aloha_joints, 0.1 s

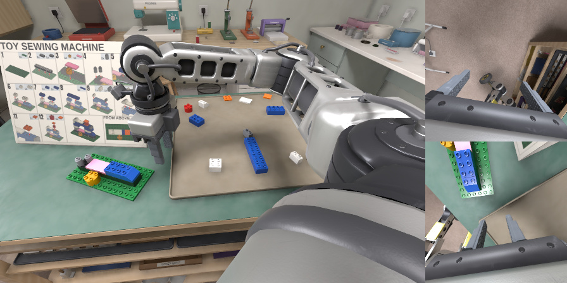R joints 80 54 -73 116 -92 100 31, 393 -211 95, 0 0 -100, 50 -86 0, 42. L joints 96 100 -85 113 -87 100 -120, 301 471 123, 0 0 -100, 72 -69 0, 110. Torso joints 326. Base. Head -47 42. Camera 97 -61 406, 51 -54 -67, -73 -68 0
[1.678, 1.737, -1.487, 1.973, -1.513, 1.750, -2.096, 1.00, 1.398, 0.937, -1.282, 2.026, -1.597, 1.747, 0.544, 0.39, 0.326, 0.000, 0.000, 0.000, -0.820, 0.734]

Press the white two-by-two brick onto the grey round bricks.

[1.678, 1.737, -1.487, 1.974, -1.513, 1.750, -2.095, 1.00, 1.356, 1.134, -1.259, 2.146, -1.583, 1.714, 0.400, 0.48, 0.326, 0.000, 0.000, 0.000, -0.819, 0.734]
